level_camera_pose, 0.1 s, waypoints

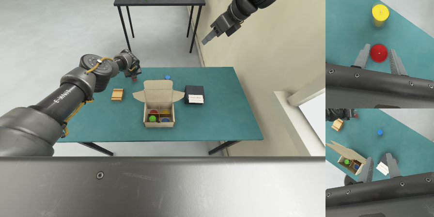R 186 290 495, -36 86 35, 70 -1 71, 30. L -219 652 658, -20 83 53, 93 0 36, 43. Base. Head 0 60. Camera 715, 0 87 50, 100 0 0
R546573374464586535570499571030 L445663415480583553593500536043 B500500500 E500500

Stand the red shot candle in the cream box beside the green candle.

R546573374465586535570500571030 L445657414480583552594500535034 E501499
